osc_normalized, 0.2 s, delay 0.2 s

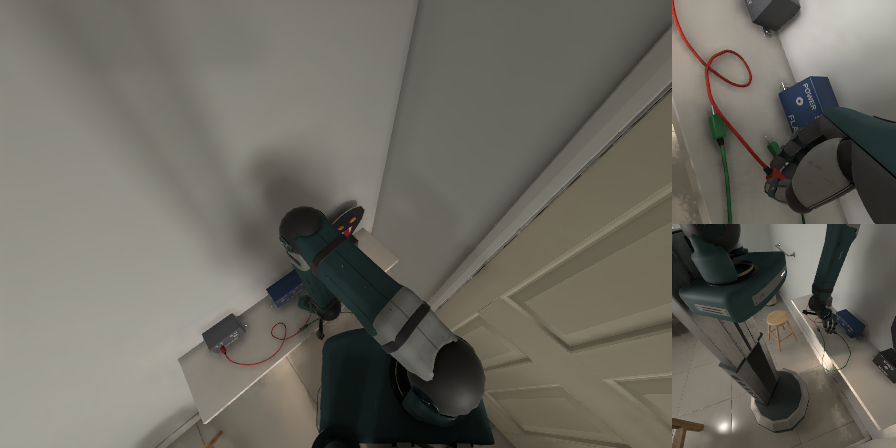R 321 264 53, 16 -20 -97, 42 90 -12, 9, tips 15 36 123, 21 59 124, 4 61 125. Base. Camera 13 174 1029, 59 0 -81, 1 -100 0

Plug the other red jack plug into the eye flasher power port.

[-0.009, 0.098, 0.019, -0.109, -0.006, 0.192, 1.00, 0.000, 0.000, 0.000, 0.000, 0.000, 0.000, 0.000, 0.000, 0.000, 0.000, 0.000, 0.000]
